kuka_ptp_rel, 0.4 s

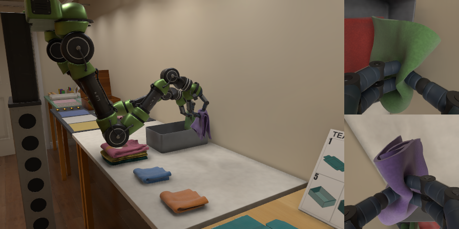R joints 6 14 125 -8 -77 -165, 608 -283 257, 38 1 -93, -87 34 -35, 3, tips 0 -9 141, 12 11 144, -12 12 145. L joints -21 26 84 -35 -45 -148, 762 51 180, 54 8 -84, 84 3 54, 2, tips 0 10 142, 12 -9 144, -12 -9 144. Torso joints 624. Base. Camera -128 -1389 538, 46 86 -21, 88 -47 -3

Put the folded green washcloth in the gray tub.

R: GRIP(0.0)
L: PTP_REL {A1 0.35, A2 0.48, A3 -7.53, A4 -10.08, A5 8.80, A6 10.98}
L: GRIP(0.0)
L: SET_index({index_x 0.0, index_y 1.2, index_z -0.1})
